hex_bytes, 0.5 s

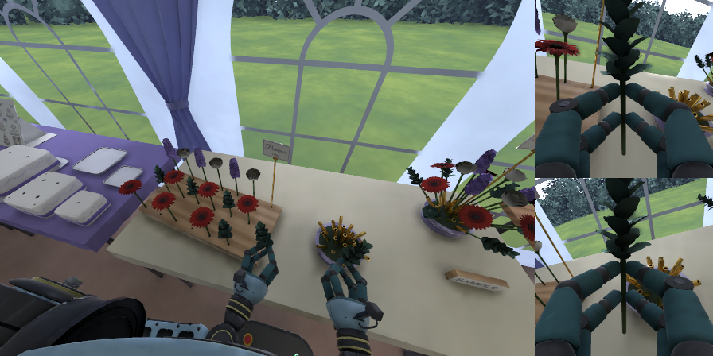R 191 497 154, 16 13 98, 94 27 -19, 2, tips 19 -10 131, 19 9 131, -19 9 131, -19 -10 131. L -2 518 204, 42 9 90, 90 -21 -39, 2, tips 19 8 131, 19 -10 130, -19 -10 131, -19 9 131. Base. Camera 681, 0 72 69, 100 0 0

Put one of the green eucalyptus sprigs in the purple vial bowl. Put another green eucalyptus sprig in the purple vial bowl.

8008007FF800800800FFF8008008008008008008008008008008008008008017FF800800800FFF8008008008007F880D80080080080080080092E44F80B
